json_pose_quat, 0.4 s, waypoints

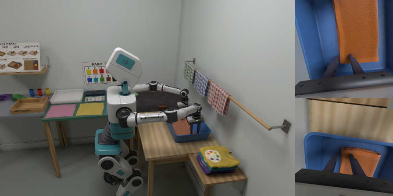R 627 -135 34, 9 7 -99, -100 1 -9, 47. L 627 100 35, 8 -7 -99, -100 0 -9, 44. Base. Camera -34 -1416 1024, 18 88 -44, 98 -18 2
{"right": {"position": [0.627, -0.135, 0.034], "rotation": [0.055, -0.704, 0.708, -0.007], "gripper": 0.047}, "left": {"position": [0.627, 0.100, 0.035], "rotation": [0.006, -0.705, 0.707, -0.055], "gripper": 0.044}, "base": [0.000, 0.000, 0.000]}

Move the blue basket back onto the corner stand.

{"right": {"position": [0.587, -0.152, 0.117], "rotation": [0.063, -0.703, 0.708, -0.008]}, "left": {"position": [0.605, 0.090, 0.095], "rotation": [0.014, -0.707, 0.705, -0.057]}}
